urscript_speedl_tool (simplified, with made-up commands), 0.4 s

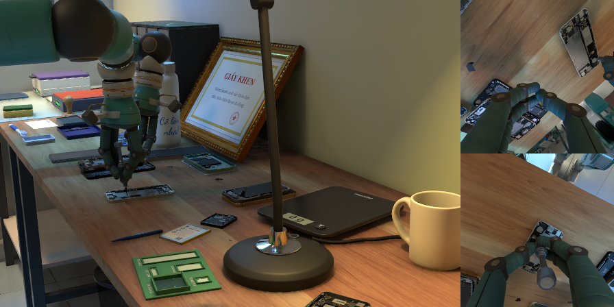R -215 332 1192, 0 100 0, -79 0 61, 3, tips 0 -9 145, 12 9 146, -12 13 145. L -214 337 1347, -20 95 -23, -33 -29 -90, 0, tips 0 6 145, 12 -4 146, -12 -3 146. Base. Camera 391, -1 25 97, 100 2 0

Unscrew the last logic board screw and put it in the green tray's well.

right: speedl(in_tool([-0.001, 0.000, 0.000, -0.01, -0.01, -0.11]), a=5)
right: rq_move(255)
right: set_thumb([0.000, 0.000, 0.000])
right: set_index([0.000, 0.000, 0.000])
right: set_middle([0.000, 0.000, 0.000])
left: speedl(in_tool([0.000, 0.000, 0.000, 0.00, 0.00, 0.00]), a=5)
left: rq_move(255)
left: set_thumb([0.000, 0.000, 0.000])
left: set_index([0.000, 0.000, 0.000])
left: set_middle([0.000, 0.000, 0.000])
set_base([0.000, 0.000, 0.000])
